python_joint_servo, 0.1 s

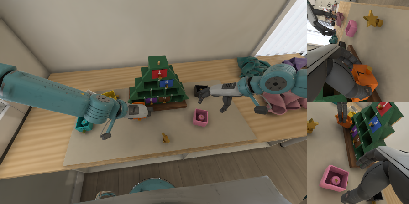R joints 111 81 -121 122 89 -36 -13, 421 -289 884, 0 0 -100, 64 77 0, 77, tips 15 1 125, 21 93 125, 4 93 125. L joints 106 26 -129 119 18 -30 42, 442 21 837, 46 0 -89, -1 100 -1, 53, tips 15 -11 124, 21 -79 125, 4 -79 125. Torso joints 267. Base. Camera 157 -8 1312, 59 -7 -81, -12 -99 0
right.servo_j([1.945, 1.415, -2.116, 2.136, 1.552, -0.634, -0.225])
right.gripper.move(0.077)
right.move_thumb(0.015, 0.001, 0.125)
right.move_index(0.021, 0.093, 0.125)
right.move_middle(0.004, 0.093, 0.125)
left.servo_j([1.846, 0.458, -2.255, 2.080, 0.316, -0.521, 0.731])
left.gripper.move(0.053)
left.move_thumb(0.015, -0.011, 0.124)
left.move_index(0.021, -0.079, 0.125)
left.move_middle(0.004, -0.079, 0.125)
torso.move(0.267)
base.move(0.000, 0.000, 0.000)

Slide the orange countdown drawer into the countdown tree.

left.servo_j([1.820, 0.466, -2.238, 2.098, 0.263, -0.574, 0.724])
left.gripper.move(0.039)
left.move_thumb(0.016, -0.024, 0.123)
left.move_index(0.021, -0.070, 0.125)
left.move_middle(0.004, -0.076, 0.124)
